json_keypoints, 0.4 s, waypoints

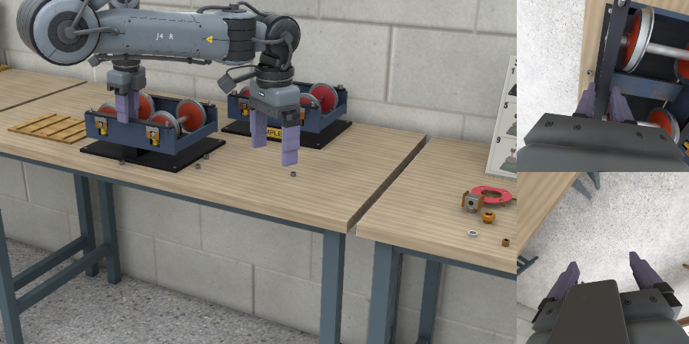R 160 -247 210, 0 0 -100, 0 -100 0, 94. L 98 347 120, -4 5 -100, 86 51 -1, 29. Base. Camera -439 -1191 638, 47 79 -39, 86 -52 0
{"right": {"points": [159.6, -246.6, 330.2, 160.0, -189.6, 210.3, 159.5, -303.6, 210.2]}, "left": {"points": [102.4, 341.8, 239.6, 118.9, 359.7, 119.6, 76.8, 334.9, 120.0]}, "base": [0.0, 0.0, 0.000]}

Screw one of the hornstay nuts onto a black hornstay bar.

{"right": {"points": [159.7, -246.6, 330.5, 160.1, -189.5, 210.6, 159.7, -303.5, 210.5]}, "left": {"points": [102.1, 341.7, 248.5, 120.9, 360.8, 128.5, 74.5, 333.5, 129.0]}, "base": [0.3, 0.1, 0.000]}
